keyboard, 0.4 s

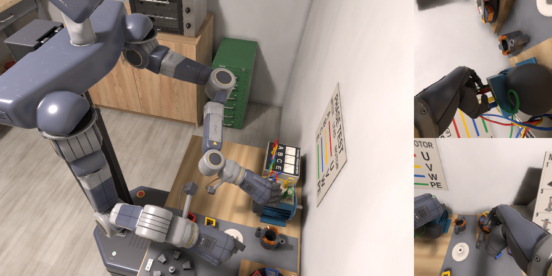R 71 733 303, 38 84 39, 83 -12 -55, 9, tips 17 30 106, 18 64 108, 6 44 74, -10 41 66, -21 39 60. L 233 771 476, 82 44 37, -42 0 91, 9, tips 18 -30 106, 18 -65 108, 7 -43 75, -10 -40 66, -21 -39 59. Base. Camera 1743, 1 74 67, 100 -1 0

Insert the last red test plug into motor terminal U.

L> x7 thumb 0 -4 0 index 1 7 0
